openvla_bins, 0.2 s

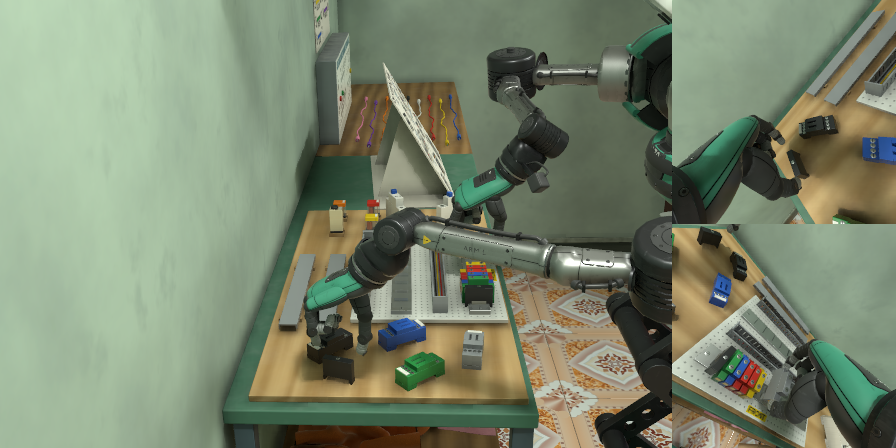R 243 28 1377, 7 82 57, -99 1 10, 32, tips 15 14 124, 15 77 125, 7 45 63, -10 42 56, -22 41 51. L 3 172 1143, 4 93 38, 92 12 -38, 37, tips 15 -11 125, 15 -83 125, 6 -44 74, -10 -40 66, -21 -39 60. Base. Camera 664, -5 -93 -38

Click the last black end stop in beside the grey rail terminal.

128 134 131 129 129 128 45 128 128 128 128 128 128 128 128 128 128 128 128 128 128 128 128 138 132 128 127 126 100 128 128 128 128 128 128 128 128 128 128 128 128 128 128 128 128 128 128
